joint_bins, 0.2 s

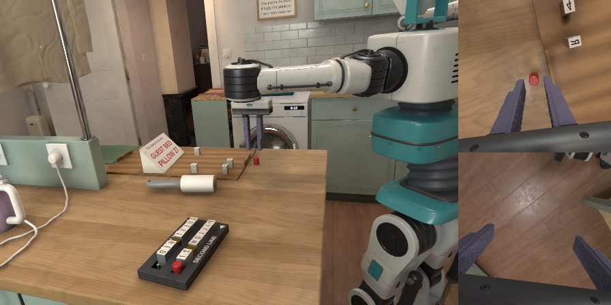R joints -18 122 24 116 -61 79 -145, 374 -343 174, 0 0 -100, 0 100 0, 128. L joints 99 76 -99 114 92 -89 -12, 392 368 70, 0 0 -100, 77 64 0, 30. Torso joints 397. Base. Camera -518 904 433, 85 -41 -34, -46 -89 -8

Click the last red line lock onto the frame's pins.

128 128 128 128 128 128 128 255 126 128 127 128 127 130 128 60 128 128 128 128
